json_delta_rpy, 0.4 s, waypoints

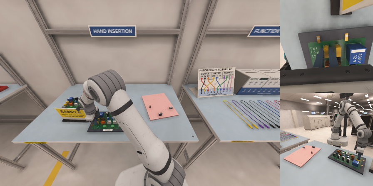R 523 317 34, 1 0 -100, 95 -30 1, 11. Base. Head -17 38. Camera 6 124 658, 75 -24 -61, -30 -95 0

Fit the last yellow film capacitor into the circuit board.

{"arm": {"position": {"x": 0.2, "y": 0.1, "z": -1.4}, "rotation": {"roll": 0.1, "pitch": 0.3, "yaw": 0.0}, "grip": 0.23}}
